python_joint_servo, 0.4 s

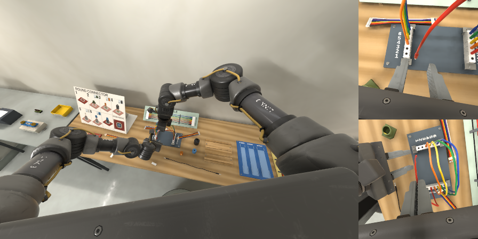R joints 83 -1 -112 77 -55 -4 98, 524 41 201, 7 20 -98, 94 -33 0, 2. L joints 58 21 -119 93 -6 -58 98, 514 95 74, 63 -15 -76, -41 -90 -16, 33. Torso joints 923. Base. Camera 123 -10 830, 59 -8 -80, -14 -99 0
right.servo_j([1.451, -0.023, -1.955, 1.352, -0.964, -0.070, 1.715])
right.gripper.move(0.002)
left.servo_j([1.019, 0.364, -2.077, 1.621, -0.099, -1.018, 1.710])
left.gripper.move(0.033)
torso.move(0.923)
base.move(0.000, 0.000, 0.000)

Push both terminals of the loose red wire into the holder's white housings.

right.gripper.move(0.000)
left.servo_j([1.022, 0.372, -2.072, 1.609, -0.105, -1.005, 1.703])
